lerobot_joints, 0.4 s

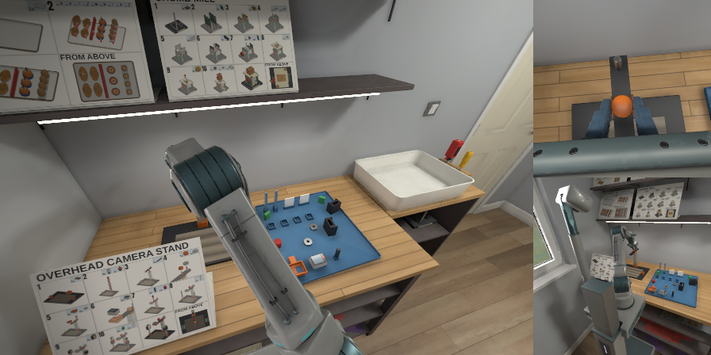R joints -32 40 -17 78 -1 35 24, 730 215 255, 51 -1 -86, -3 -100 0, 29. Torso joints 608. Base. Camera 6 124 775, 77 -24 -59, -30 -96 0
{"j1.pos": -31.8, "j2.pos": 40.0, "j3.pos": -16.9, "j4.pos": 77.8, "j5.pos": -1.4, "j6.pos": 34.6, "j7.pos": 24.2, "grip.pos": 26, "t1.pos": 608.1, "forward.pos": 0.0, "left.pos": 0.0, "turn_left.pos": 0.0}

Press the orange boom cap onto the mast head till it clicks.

{"j1.pos": -31.5, "j2.pos": 41.5, "j3.pos": -16.6, "j4.pos": 77.1, "j5.pos": -1.2, "j6.pos": 34.7, "j7.pos": 24.2, "grip.pos": 0, "t1.pos": 607.5, "forward.pos": 0.0, "left.pos": 0.0, "turn_left.pos": 0.0}
